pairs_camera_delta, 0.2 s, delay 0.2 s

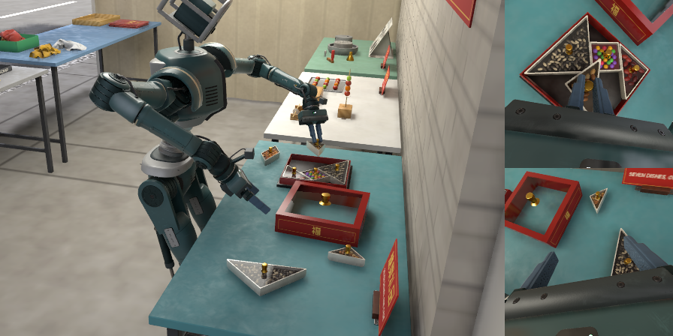R 20 88 1516, 67 59 45, 25 39 -88, 110. L 259 -112 2146, 16 96 -22, -95 9 -29, 14. Base. Camera 903, 3 -91 -41

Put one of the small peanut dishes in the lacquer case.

L: position x=-18 y=+8 z=-19 rotation rx=-0.7 ry=+16.5 rz=+7.0 grip=-14 | base forward=+0 left=+0 turn_left=+0.0
